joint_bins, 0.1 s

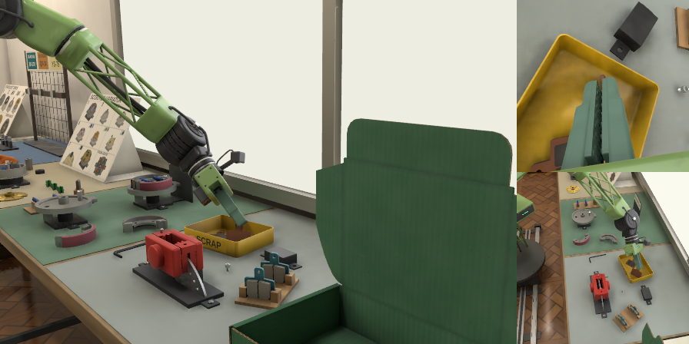R joints -14 48 86 -76 30 -114, 1093 132 44, 63 -35 -69, 3 -88 47, 3. Torso joints 538. Base. Camera 1285 -922 395, -15 97 -21, 99 15 -2

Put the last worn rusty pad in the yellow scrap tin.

128 128 128 127 128 129 51 128 128 128 128
